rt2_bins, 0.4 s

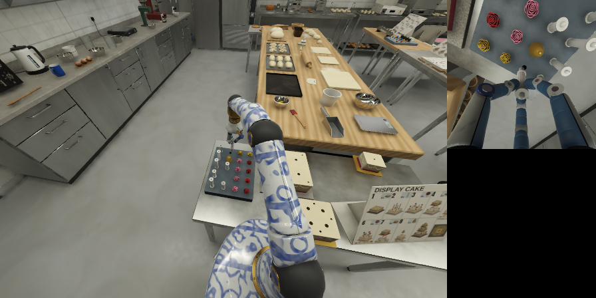R 635 225 151, 0 0 -100, -3 100 0, 11, tips 0 -12 146, 12 7 146, -12 6 146. Base. Camera 16 166 801, 64 12 -76, 18 -98 0

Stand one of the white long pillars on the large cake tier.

0 124 61 150 128 128 128 255 128 128 128 128 128 128 128 128 128 128 128 128
